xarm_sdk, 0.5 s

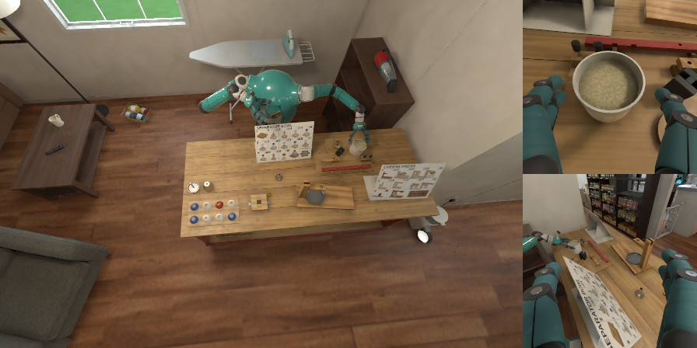R 358 25 1321, 20 93 -29, 98 -21 1, 126, tips 0 -75 146, 12 74 147, -12 74 147. L 155 714 956, 76 27 -59, 33 -94 0, 120, tips 0 69 146, 12 -68 147, -12 -68 147. Base. Camera 1238 203 2351, -41 -9 -91, -24 97 1
right.set_servo_cartesian([358.3, 25.0, 1320.9, 177.6, -72.9, 80.2])
right.set_gripper_position(850)
right.move_thumb(0.0, -74.9, 145.6)
right.move_index(11.5, 73.6, 146.7)
right.move_middle(-11.5, 73.6, 146.7)
left.set_servo_cartesian([154.7, 714.3, 956.4, 179.8, -53.5, 19.7])
left.set_gripper_position(812)
left.move_thumb(0.0, 69.3, 146.0)
left.move_index(11.5, -68.4, 147.1)
left.move_middle(-11.5, -68.0, 147.1)
base.move(0.0, 0.0, 0.0)

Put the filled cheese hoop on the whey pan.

right.set_servo_cartesian([358.3, 25.1, 1320.8, 177.6, -72.9, 80.2])
left.set_servo_cartesian([175.1, 722.4, 930.2, 179.8, -53.6, 19.2])
left.set_gripper_position(721)
left.move_thumb(0.0, 63.4, 145.8)
left.move_index(11.5, -60.9, 146.8)
left.move_middle(-11.5, -59.2, 146.6)
base.move(0.0, 0.1, 0.0)
